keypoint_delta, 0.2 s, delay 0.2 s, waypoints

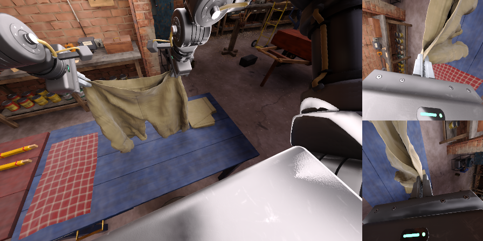R -34 256 451, -27 82 50, -27 -57 78, 4. L -320 236 354, -12 77 62, 15 64 -76, 3. Base. Camera 1547, 0 78 63, 100 0 0

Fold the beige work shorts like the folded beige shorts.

R502489498517498511514491516 L505502501480503489477510482 B500500501
